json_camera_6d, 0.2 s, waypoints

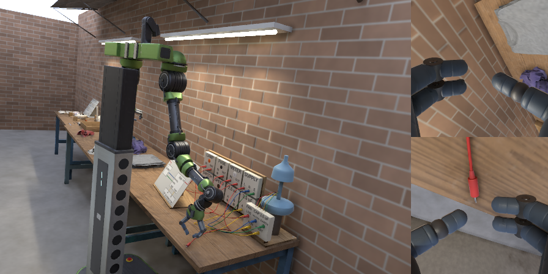R -71 478 1488, -20 98 3, 91 19 -37, 24, tips 0 -21 130, 12 20 130, -12 20 130. L -532 -140 2449, 45 61 65, -88 40 24, 24, tips 0 21 130, 12 -20 131, -12 -20 130. Base. Camera 808, 13 -97 -19
{"right": {"position": [-0.071, 0.478, 1.488], "rotation": [0.369, 0.050, 0.928, 0.908, 0.193, -0.371], "gripper": 0.024, "thumb": [0.000, -0.021, 0.130], "index": [0.012, 0.020, 0.130], "middle": [-0.012, 0.020, 0.130]}, "left": {"position": [-0.532, -0.140, 2.449], "rotation": [0.114, 0.681, -0.723, -0.884, 0.401, 0.239], "gripper": 0.024, "thumb": [0.000, 0.021, 0.130], "index": [0.012, -0.020, 0.131], "middle": [-0.012, -0.020, 0.130]}, "base": [0.000, 0.000, 0.000]}

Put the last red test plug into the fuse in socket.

{"right": {"position": [-0.070, 0.479, 1.488], "rotation": [0.369, 0.050, 0.928, 0.908, 0.192, -0.371], "gripper": 0.024, "thumb": [0.000, -0.021, 0.130], "index": [0.012, 0.020, 0.130], "middle": [-0.012, 0.020, 0.130]}, "left": {"position": [-0.532, -0.140, 2.449], "rotation": [0.114, 0.680, -0.724, -0.884, 0.402, 0.238], "gripper": 0.025, "thumb": [0.000, 0.021, 0.129], "index": [0.012, -0.020, 0.131], "middle": [-0.012, -0.020, 0.130]}, "base": [0.000, 0.000, 0.000]}
